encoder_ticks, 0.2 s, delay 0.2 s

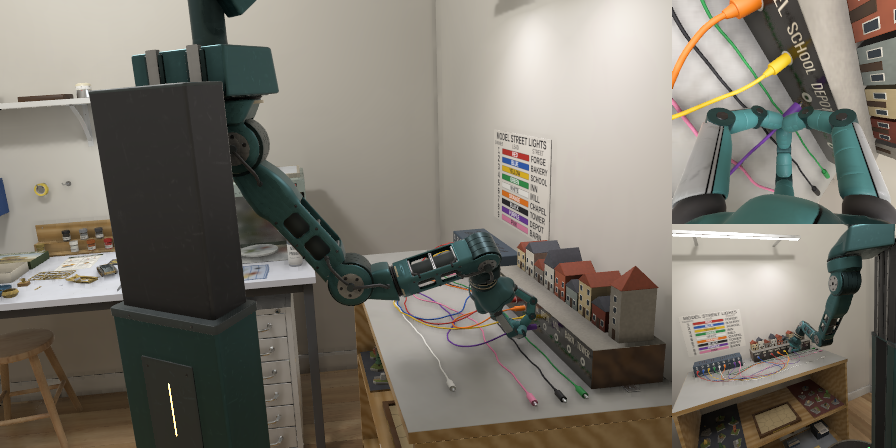R joints 64 29 77 35 -93 48, 396 -481 40, 33 -54 -78, -52 -79 32, 1, tips 0 -10 137, 5 3 134, -9 5 137. Torso joints 666. Base. Camera -766 -664 572, 85 47 -24, 47 -88 -7
2776,2383,2924,2449,985,2594,1,0,-10,137,5,3,134,-9,5,137,666,0,0,2048

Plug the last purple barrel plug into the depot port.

2777,2403,2888,2448,997,2585,0,0,-1,131,-1,0,129,1,-1,130,666,0,0,2048
